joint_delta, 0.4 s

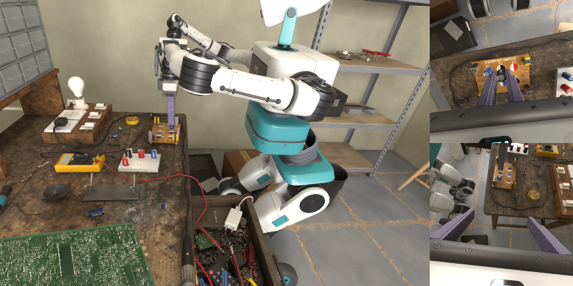R joints 66 65 -38 87 -66 103 -61, 453 -315 167, 2 62 -79, 100 -3 0, 128. L joints 100 5 -94 83 101 -88 -104, 438 -38 65, -1 0 -100, 2 100 0, 20. Torso joints 212. Base. Camera 384 824 486, -12 -85 -51, -99 9 9

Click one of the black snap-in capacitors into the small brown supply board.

R499500500501500499500501 L479500474508479532505480 B500500500
